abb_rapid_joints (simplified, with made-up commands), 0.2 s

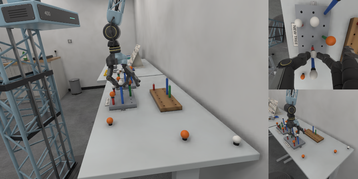R joints -12 59 2 138 6 -20 -5, 421 87 120, 5 1 -100, 98 21 5, 15, tips 0 -20 174, 30 105 172, 0 19 178, -30 94 176. Torso joints 843. Camera 635 -721 364, -16 93 -32, 99 14 -8
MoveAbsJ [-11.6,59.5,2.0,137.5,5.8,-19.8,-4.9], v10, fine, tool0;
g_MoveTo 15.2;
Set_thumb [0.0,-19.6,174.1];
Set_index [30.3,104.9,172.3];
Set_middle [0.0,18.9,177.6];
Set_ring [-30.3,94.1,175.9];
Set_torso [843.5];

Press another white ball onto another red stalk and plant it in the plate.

MoveAbsJ [-11.3,59.7,2.2,137.7,5.6,-20.4,-4.9], v10, fine, tool0;
g_MoveTo 0.2;
Set_thumb [0.0,15.8,154.2];
Set_index [30.3,108.9,169.3];
Set_middle [0.0,-37.3,137.8];
